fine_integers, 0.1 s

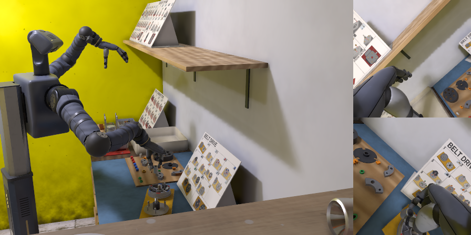R 429 -369 930, -2 1 -100, 97 -26 -2, 8, tips 16 31 125, 16 63 126, 6 45 63, -10 42 56, -22 42 51. L 469 70 1373, 25 -6 -97, -85 46 -24, 96, tips 15 12 123, 21 -106 124, 4 -106 125, -13 -107 122, -28 -104 102. Camera -460 -1789 1609, 56 79 -26, 81 -58 -1
42858,-36932,92984,-24745,-19037,112,791,1557,3065,12475,1604,6256,12553,628,4456,6259,-1045,4250,5551,-2203,4197,5090,46890,7045,137312,-15193,25231,-2624,9600,1508,1199,12309,2108,-10571,12422,399,-10625,12528,-1253,-10685,12156,-2815,-10441,10220

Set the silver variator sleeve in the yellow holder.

42281,-38739,93201,-24827,-18992,100,0,1610,4085,12170,1724,5285,12273,625,4412,6284,-1021,4242,5552,-2161,4192,5087,46941,7103,137295,-15201,25227,-2619,9600,1508,1199,12309,2108,-10571,12422,399,-10625,12528,-1253,-10685,12157,-2815,-10441,10220
